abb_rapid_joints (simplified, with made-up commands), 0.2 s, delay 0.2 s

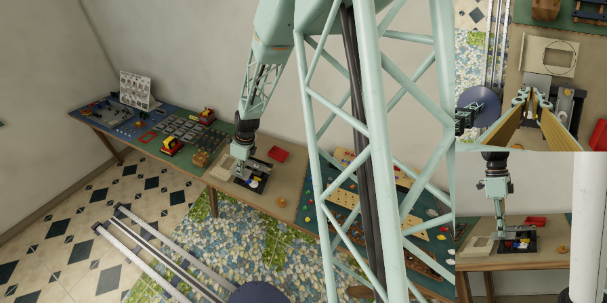R joints -40 40 119 2 21 -52, 537 432 93, -1 1 -100, 100 0 -1, 5. Torso joints 151. Camera 51 248 782, 61 33 -72, 48 -88 0
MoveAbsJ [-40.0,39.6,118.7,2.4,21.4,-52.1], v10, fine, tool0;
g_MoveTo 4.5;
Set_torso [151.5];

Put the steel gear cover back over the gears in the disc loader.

MoveAbsJ [-36.5,39.0,123.5,-0.4,17.4,-53.1], v150, fine, tool0;
g_MoveTo 0.0;
